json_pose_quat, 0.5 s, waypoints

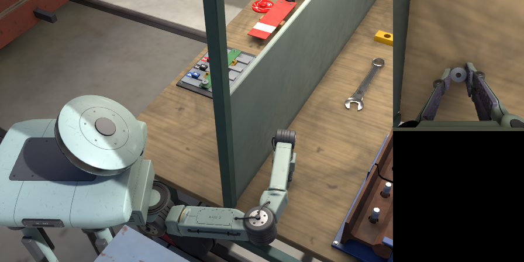R 668 285 22, 0 1 -100, 99 -16 0, 29. Base. Camera 569 -830 1507, -13 68 -73, 99 9 -10
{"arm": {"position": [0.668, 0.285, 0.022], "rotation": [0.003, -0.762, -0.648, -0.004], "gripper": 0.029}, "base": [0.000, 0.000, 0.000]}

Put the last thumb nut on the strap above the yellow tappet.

{"arm": {"position": [0.680, 0.273, 0.094], "rotation": [0.003, -0.761, -0.648, -0.004], "gripper": 0.000}}
